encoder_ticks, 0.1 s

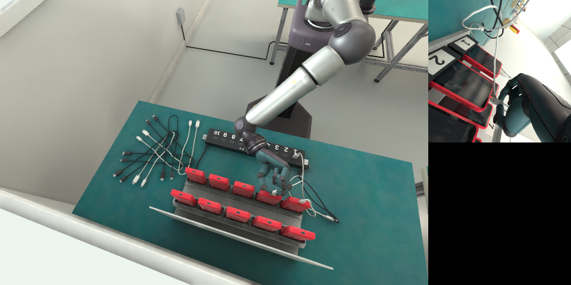R joints -4 82 -43 69 -32 -92 -36, 775 -53 168, 99 9 -4, -9 100 3, 0, tips 16 35 105, 19 56 108, 7 45 63, -10 43 56, -22 42 51. Torso joints 746. Base. Camera 931 -154 754, -42 -18 -89, -29 95 -6
1999,2984,1556,2833,1684,1002,1636,0,16,35,105,19,56,108,7,45,63,-10,43,56,-22,42,51,746,0,0,2048

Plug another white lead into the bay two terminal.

2018,2995,1580,2815,1701,984,1646,0,20,53,95,23,38,97,7,46,63,-10,43,56,-22,42,51,746,0,0,2048
